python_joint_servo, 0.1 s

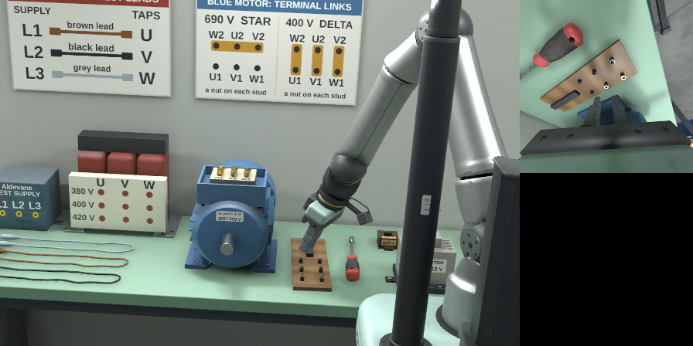R joints -29 24 12 130 38 6 -61, 378 313 82, 18 34 -92, -88 47 0, 20. Torso joints 514. Camera -1182 352 800, 94 5 -34, 6 -100 4
arm.servo_j([-0.500, 0.425, 0.201, 2.272, 0.670, 0.110, -1.065])
arm.gripper.move(0.020)
torso.move(0.514)

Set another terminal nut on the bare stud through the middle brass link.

arm.servo_j([-0.418, 0.483, 0.289, 2.274, 0.759, 0.051, -1.190])
